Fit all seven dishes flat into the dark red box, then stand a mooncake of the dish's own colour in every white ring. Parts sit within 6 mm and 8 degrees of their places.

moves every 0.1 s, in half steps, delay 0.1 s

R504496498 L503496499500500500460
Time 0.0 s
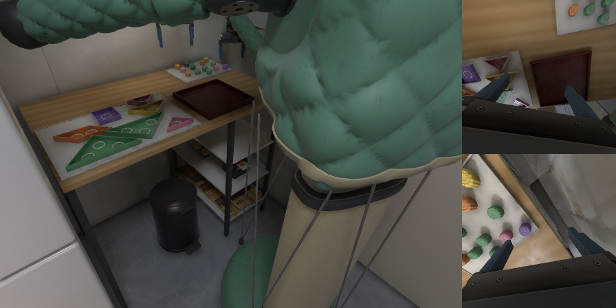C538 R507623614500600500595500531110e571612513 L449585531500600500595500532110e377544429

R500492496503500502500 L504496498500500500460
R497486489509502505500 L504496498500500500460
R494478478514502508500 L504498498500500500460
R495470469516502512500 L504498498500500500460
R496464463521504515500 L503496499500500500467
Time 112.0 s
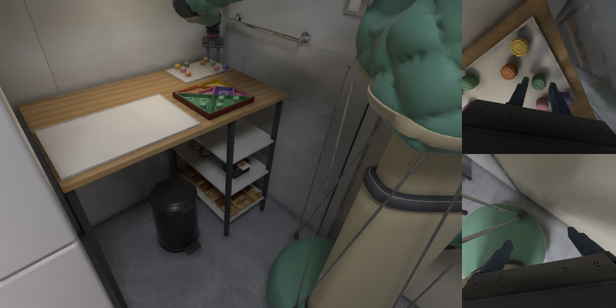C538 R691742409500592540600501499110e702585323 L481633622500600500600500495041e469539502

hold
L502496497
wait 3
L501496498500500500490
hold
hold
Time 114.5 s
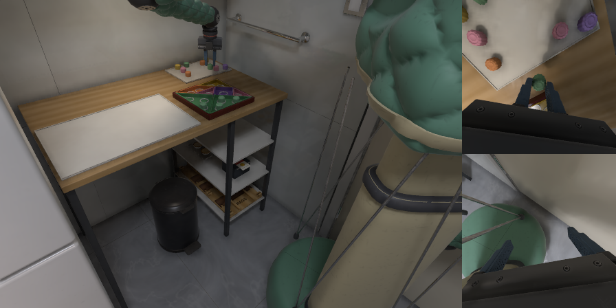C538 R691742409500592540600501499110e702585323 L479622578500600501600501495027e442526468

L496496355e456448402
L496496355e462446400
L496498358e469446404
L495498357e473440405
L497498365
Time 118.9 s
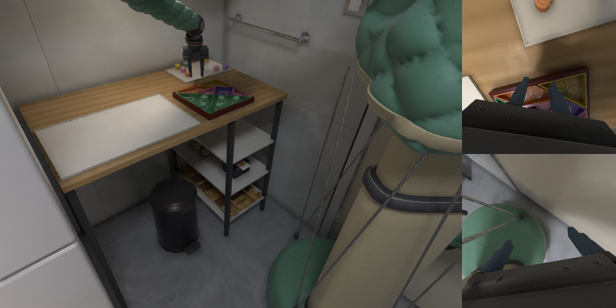C538 R691742409500592540600501499110e703585323 L464624554501600500597500526040e432515446

L463496625501470503500e540542594
L463496625502472501500e545538597
L461496628502472501500e553540602
L463498629502470501500e563540610
L465496621501472503500e568532608
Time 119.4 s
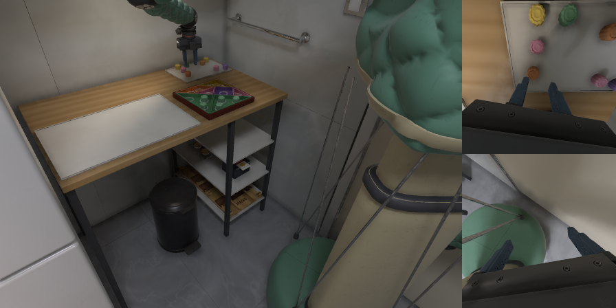C538 R691742409500592540600501499110e702585323 L454624588501600500587500550040e443526470

L468494604501476503500e570526602
L474496582501482503500e565522586
L482502557502486501500e553516564
L490504532502492501500
hold
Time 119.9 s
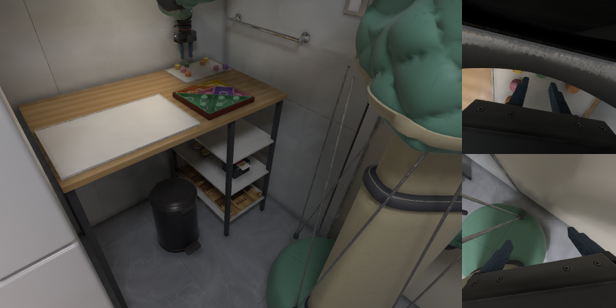C538 R691742409500592540600501499110e702585323 L446625613501600499575500566040e458532493

L500498500501500503500
hold
L502496497
L501504498
L499520497
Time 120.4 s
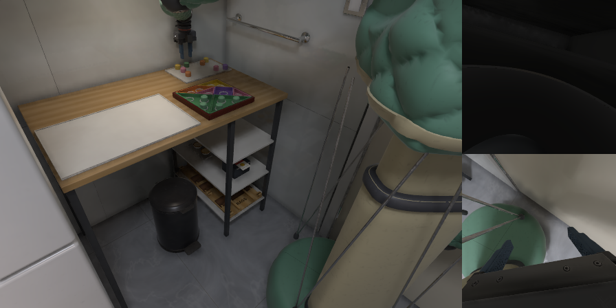C538 R691742409500592540600501499110e702585323 L446625615500600500574500567040e460533495

L501530498
L501530498
L503520499502500501500
L502510497
L502504497
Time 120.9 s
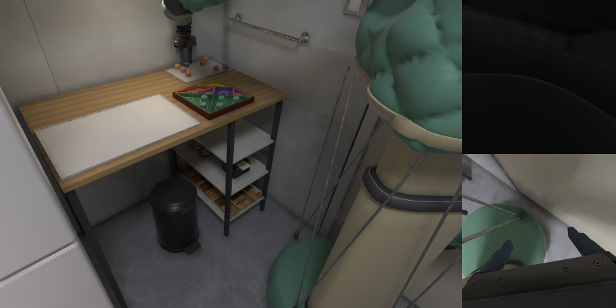C538 R691742409500592540600501499110e702585323 L445632615500600500574500567040e463536497

hold
hold
hold
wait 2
L502494497
hold
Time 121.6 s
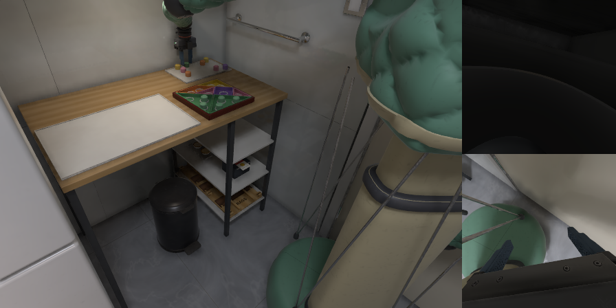C538 R691742409500592540600501499110e702585323 L445633615500600500574500567040e463537497

hold
L502494497
hold
L502496497500500500490
hold
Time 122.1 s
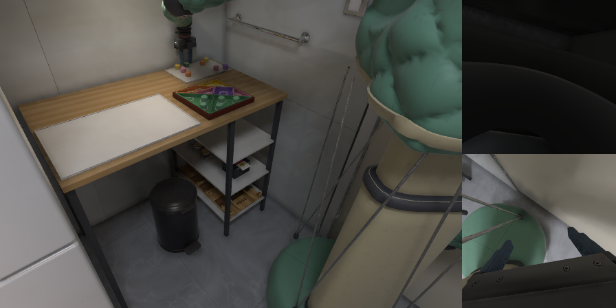C538 R691742409500592540600501499110e702585323 L445633615500600500574500567040e463536496

hold
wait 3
L501494498500500500496
hold
L503482499
L504462498
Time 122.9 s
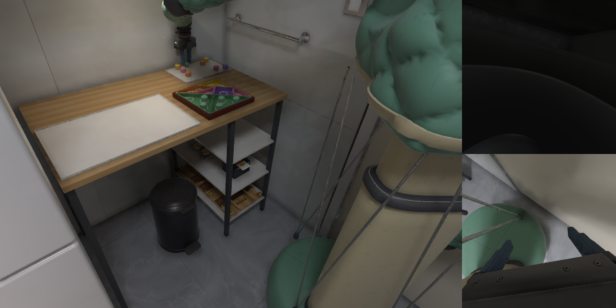C538 R691742409500592540600501499110e702585323 L445633615500600500574500567028e463536497

L504446486
L506442466
L509454438e447472440
L516476411e440476420
L518492387e436476404
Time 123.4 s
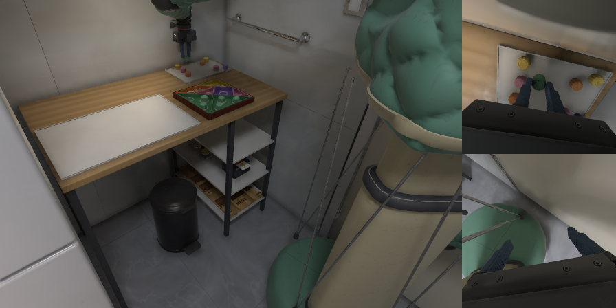C538 R691742409500592540600501499110e702585323 L446622606499600500574500567027e454531488

L521498375e439474396
L521498371e443468396
L523498364e448462397
L524498365
L523496364
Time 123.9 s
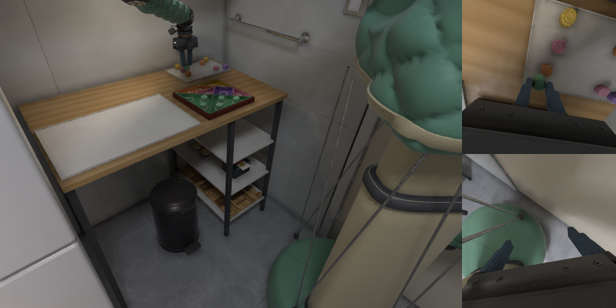C538 R691742409500592540600501499110e702585323 L452622574499600501574500567027e438522460

L522498369
L521498368
L522498369
L522498366
L522498373
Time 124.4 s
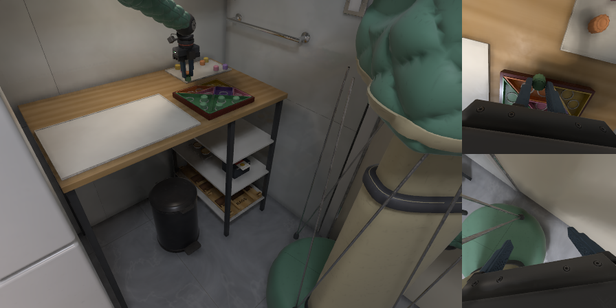C538 R691742409500592540600501499110e703585323 L457622540499600501574500567027e429509435

L519498386
L515506409
L511520434
L507522465
L504512486
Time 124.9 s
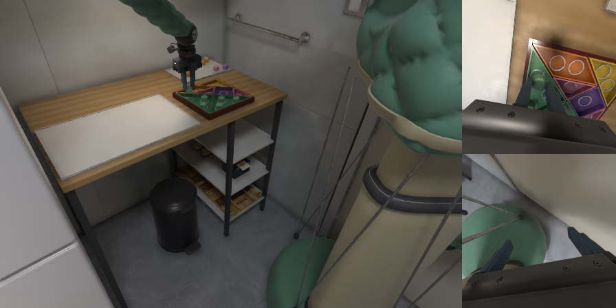C538 R691742409500592540600501499110e703585323 L461625516500600500574500567027e427497420

hold
hold
hold
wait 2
L502498501
hold
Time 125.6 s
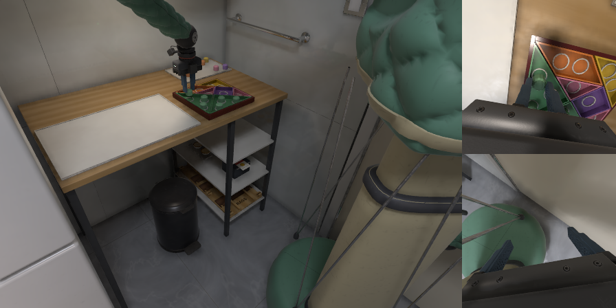C538 R691742409500592540600501499110e703585323 L461626515500600500574500567027e427497420

hold
L503496499
hold
L503498499
L501512498
L501524498
L501524498
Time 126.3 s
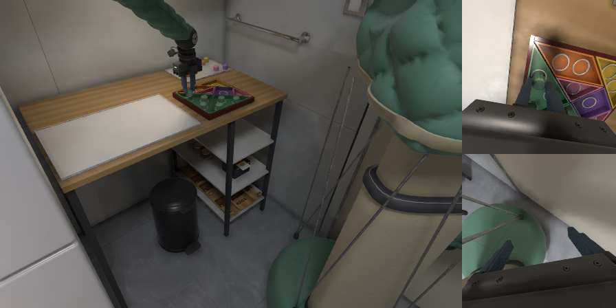C538 R691742409500592540600501499110e703585323 L461628516500600500574500567027e427498421

L501518498
L503512499
L503506499
L503500499
hold
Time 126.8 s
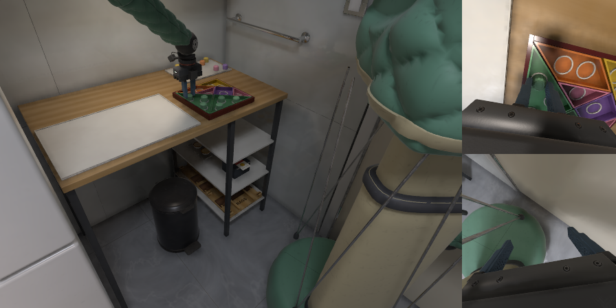C538 R691742409500592540600501499110e703585323 L461632516500600500574500567027e427500422

hold
L503498499500500500513
hold
hold
L501498498
L501484498
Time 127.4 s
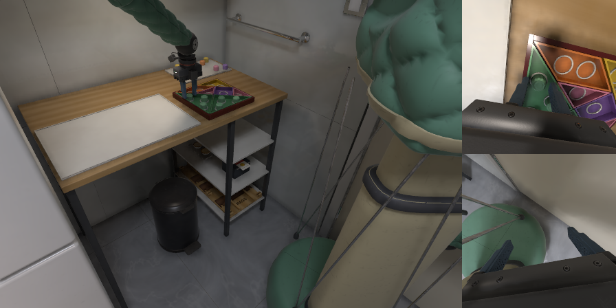C538 R691742409500592540600501499110e703585323 L461632516500600500574500567040e427500423

L502462501
L509452517
L515460541
L522476572
L528490598
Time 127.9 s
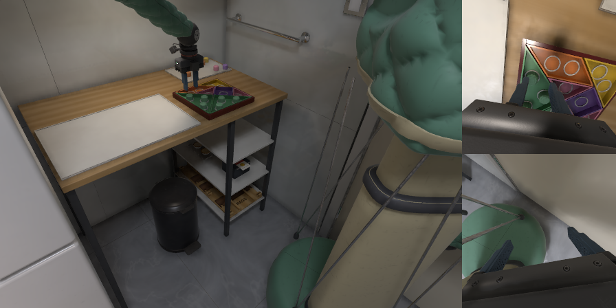C538 R691742409500592540600501499110e703585323 L462625520500600500574500567040e427499423

L535496621e516564586
L539498630
L540496636
L540498631
L540496631
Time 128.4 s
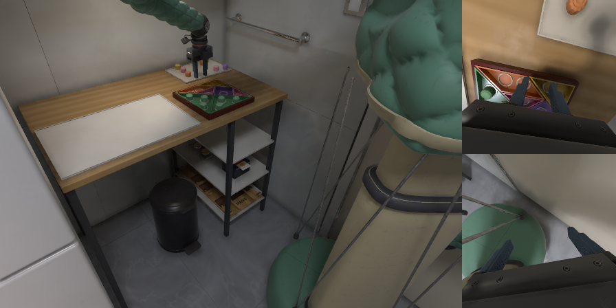C538 R691742409500592540600501499110e703585323 L470624550500600500574500567040e432515444

L539494630e546548607
L539496630
L539494633
L540498624
L534496611
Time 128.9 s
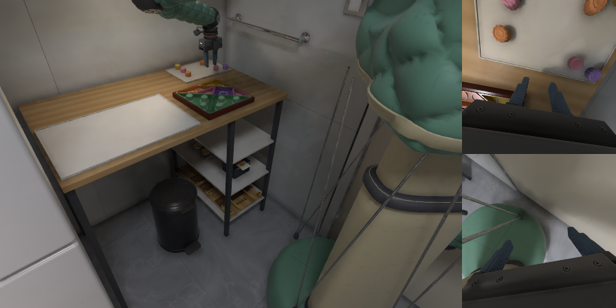C538 R691742409500592540600501499110e702585323 L481624589500600499574500567040e444529472

L525498587e553520576
L518500560
L511502532
L506500510
hold
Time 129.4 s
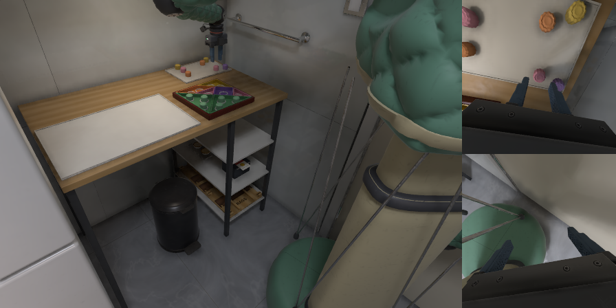C538 R691742409500592540600501499110e702585323 L486625607500600500574500567040e456534489

hold
hold
hold
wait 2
L499514497
L499528497
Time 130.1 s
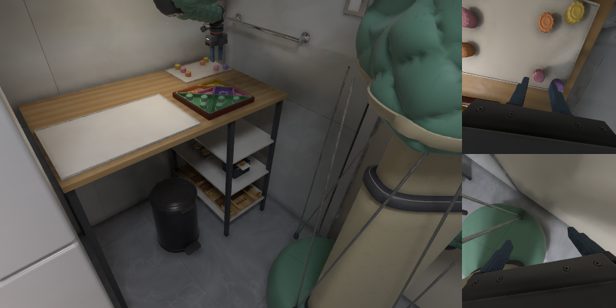C538 R691742409500592540600501499110e702585323 L486625607500600500574500567040e457534490

L502532497
L501526498
L501516498
L504508498
L504500498
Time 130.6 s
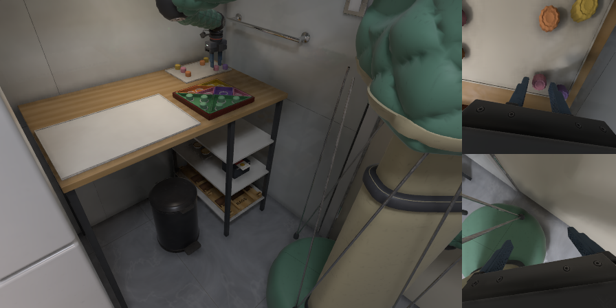C538 R691742409500592540600501499110e702585323 L486633607500600500574500567040e458538490

hold
hold
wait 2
L501496498500500500491
hold
hold
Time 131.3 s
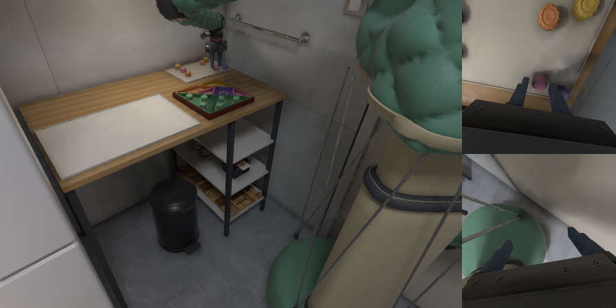C538 R691742409500592540600501499110e702585323 L486633607500600500574500567039e459538490

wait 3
L503496499500500500496
hold
L503484499
L502460497
L505444487
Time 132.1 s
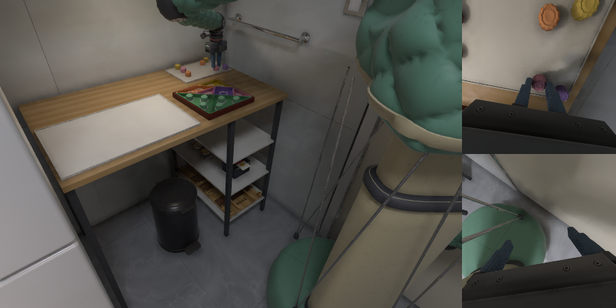C538 R691742409500592540600501499110e702585323 L486633607500600500574500567028e459538490

L511444469e474472477
L519458441e466474463
L529478417e460480446
L538494397500500500500e458484438
L544498384
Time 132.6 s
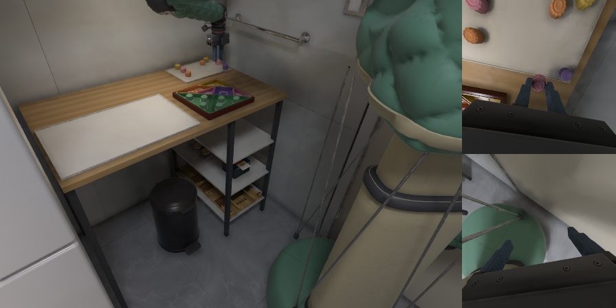C538 R691742409500592540600501499110e702585323 L489622596500600500574500567028e451531482

L543496381
L544496380
L545498378
L544498380
L545498378e471476439
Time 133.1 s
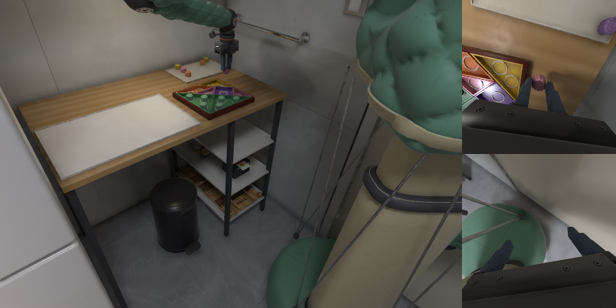C538 R691742409500592540600501499110e702585323 L499622569500600501574500567028e440527463

L545498378e474472442
L542498383e478474447
L536498396
L530504418
L522520443
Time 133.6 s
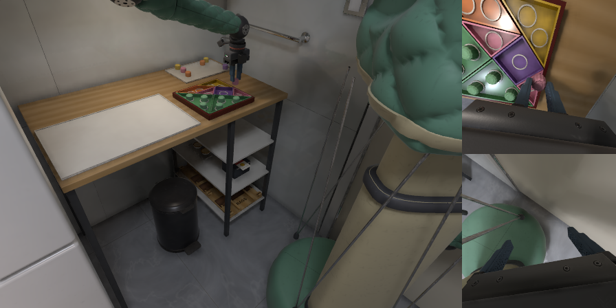C538 R691742409500592540600501499110e702585323 L511622536500600501574500567028e434521449

L513522466
L506512485
hold
hold
hold
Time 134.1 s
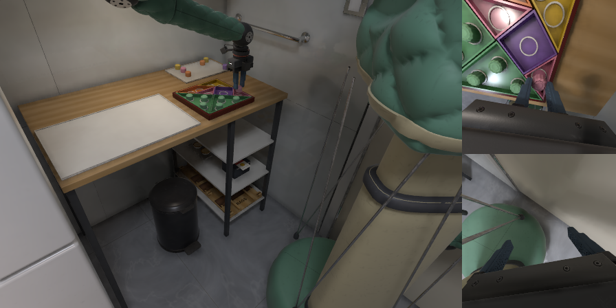C538 R691742409500592540600501499110e702585323 L514626528500600500574500567028e434521446

L501510498
L501524498
L502526497
L503518499
L503510499
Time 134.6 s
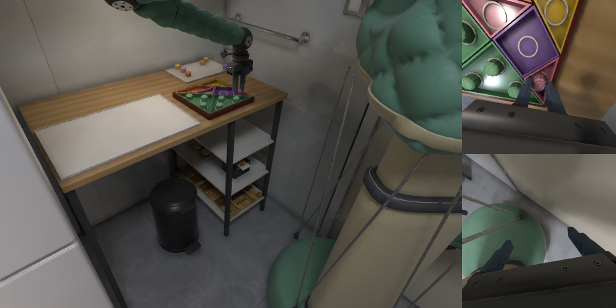C538 R691742409500592540600501499110e702585323 L514631528500600500574500567028e434523447

L503506499
hold
L502498497
hold
hold
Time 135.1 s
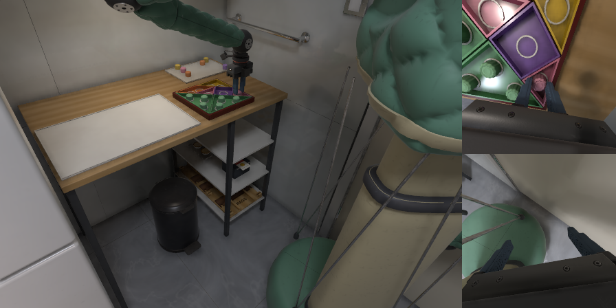C538 R691742409500592540600501499110e702585323 L514632528500600500574500567028e435524447

L501496498500500500512
hold
hold
hold
L503494499
L500474500
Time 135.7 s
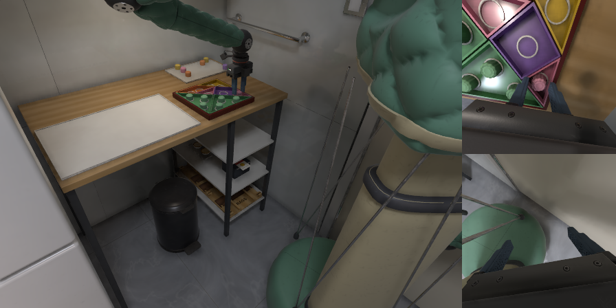C538 R691742409500592540600501499110e702585323 L514632528500600500574500567040e434524447

L495454504
L480454521
L460468539
L437484563
L419492582e501490514
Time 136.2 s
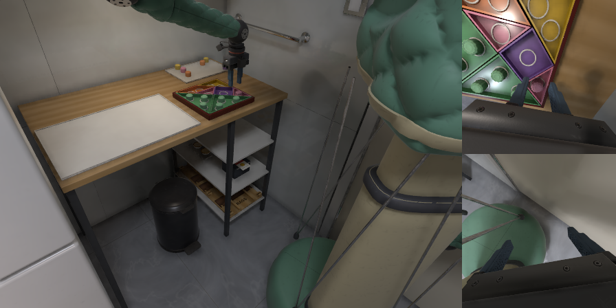C538 R691742409500592540600501499110e702585323 L508624534500600500574500567040e433520446

L409498590
L404498594
L402496598
L404494599
L401496599
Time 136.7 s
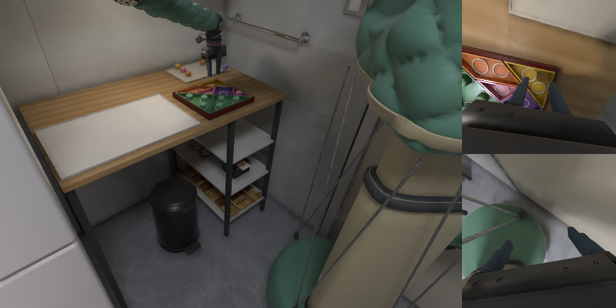C538 R691742409500592540600501499110e702585323 L482624559501600500574500567040e435521452

L403496596
L403496596e524516557
L403496596e529516564
L403496600e538522574
L403496596e544526578
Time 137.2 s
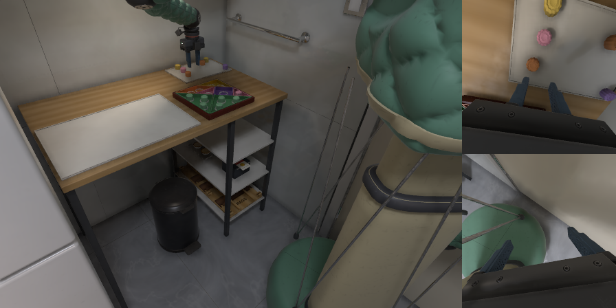C538 R691742409500592540600501499110e702585323 L459624582501600500574500567040e441525466

L413496588e548524580
L424496576
L447500554
L465502535
L484500516
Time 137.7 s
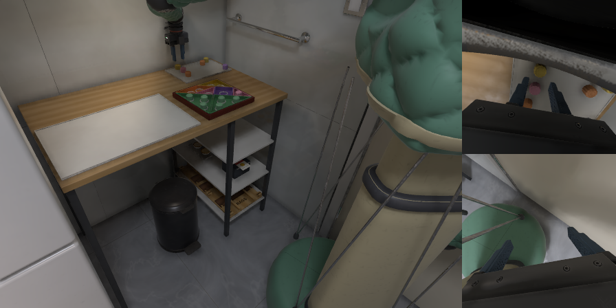C538 R691742409500592540600501499110e702585323 L436625604501600500574500567040e452530484

hold
hold
hold
L503498499
hold
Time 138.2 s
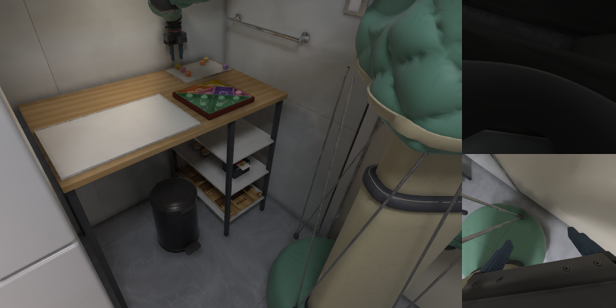C538 R691742409500592540600501499110e702585323 L435625606500600500574500567040e453531487

L503506499
L501520498
L501528498
L501528498
L503520499
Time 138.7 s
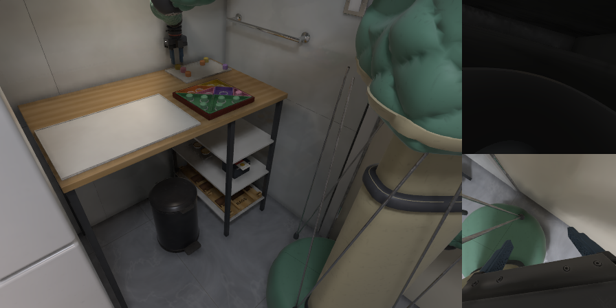C538 R691742409500592540600501499110e702585323 L435630606500600500574500567040e455533488

L503512499
L502504497
L502498497
hold
hold
hold
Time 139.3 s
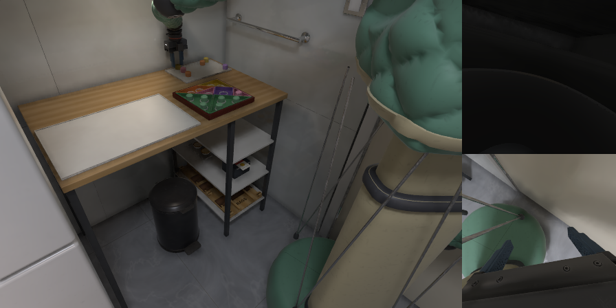C538 R691742409500592540600501499110e702585323 L435633606500600500574500567040e457535489

L503496499500500500491
hold
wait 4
L502496497
hold
L502494497
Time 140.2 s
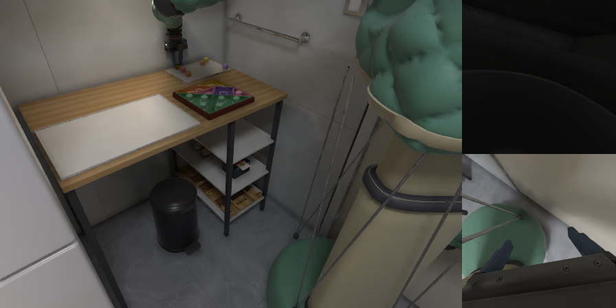C538 R691742409500592540600501499110e702585323 L435633606500600500574500567031e457535489

hold
hold
hold
L504496498502500501496
hold
L502482497
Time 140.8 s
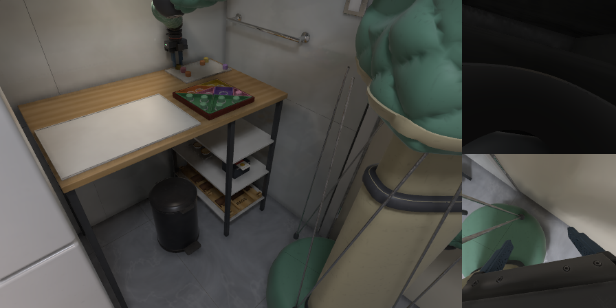C538 R691742409500592540600501499110e702585323 L435633606500600500574500567029e456535489

L501460498
L509446489e482474487
L528444472
L550456451
L573476429
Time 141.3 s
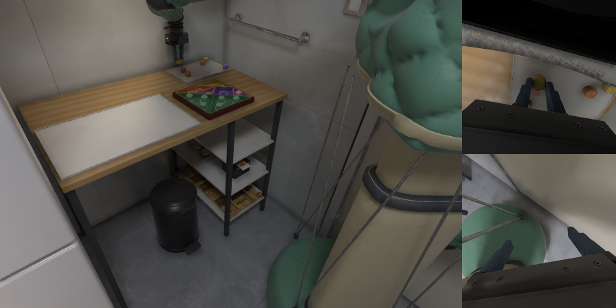C538 R691742409500592540600501499110e702584323 L438623602500600501574500567028e451530484

L589492413
L600498403
L607498399e465478435
L607498399e469476442
L611498396
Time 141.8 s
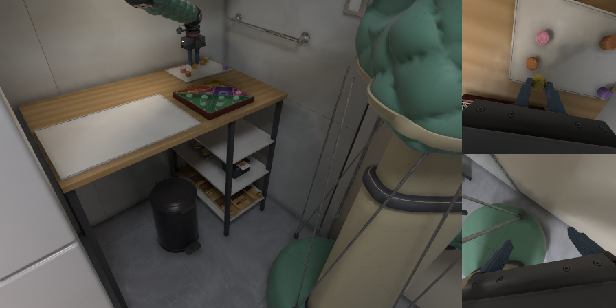C538 R691742409500592540600501499110e702585323 L462622580499600501574500567028e440524465

L607498399
L602498403
L594498412
L576506427
L554518448
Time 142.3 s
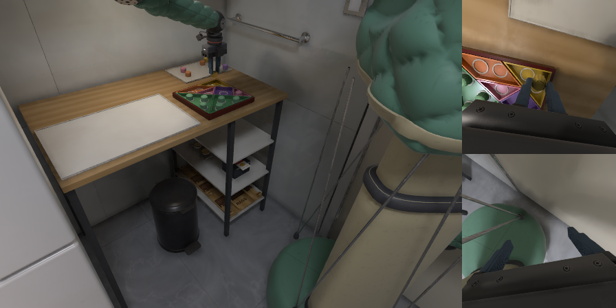C538 R691742409500592540600501499110e703585323 L488622556499600501574500567028e435520453

L529522471
L514512488
L505502496
hold
hold
